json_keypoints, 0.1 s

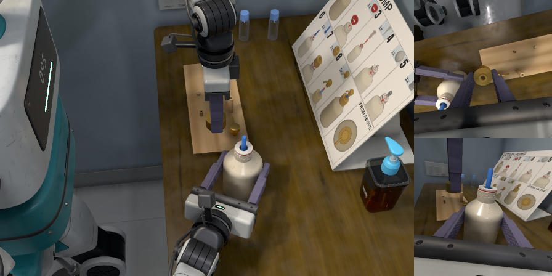R 455 85 71, 45 87 -17, 89 -46 -1, 79. L 408 178 118, 1 0 -100, 7 100 0, 42. Base. Camera 326 -552 926, 5 64 -76, 99 -11 -2
{"right": {"points": [400.5, -19.5, 91.0, 411.0, 108.3, 70.9, 498.9, 62.6, 70.4]}, "left": {"points": [406.9, 178.0, 237.8, 409.9, 209.1, 117.8, 405.8, 146.8, 117.8]}, "base": [0.0, 0.0, 0.000]}

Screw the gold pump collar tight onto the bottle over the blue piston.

{"right": {"points": [400.5, -19.3, 91.6, 413.7, 107.0, 70.9, 496.2, 64.0, 70.5]}, "left": {"points": [416.9, 153.2, 279.3, 409.0, 180.7, 159.3, 426.6, 126.2, 159.4]}}
